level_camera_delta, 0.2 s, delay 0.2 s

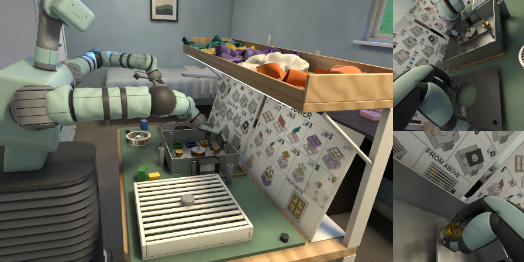R 98 468 1002, 19 98 -5, 95 -20 -24, 25, tips 14 21 105, 18 58 105, 3 58 106. L -146 375 1271, 1 100 0, -82 0 57, 19, tips 14 -17 90, 14 -61 92, 5 -36 62. Base. Camera 521, 2 37 93, 100 -4 0

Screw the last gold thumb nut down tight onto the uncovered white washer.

R499502498500404501509t499496500i500505500m500505500 L500500500500500500501t500500500i500500500m500500500 B500500500
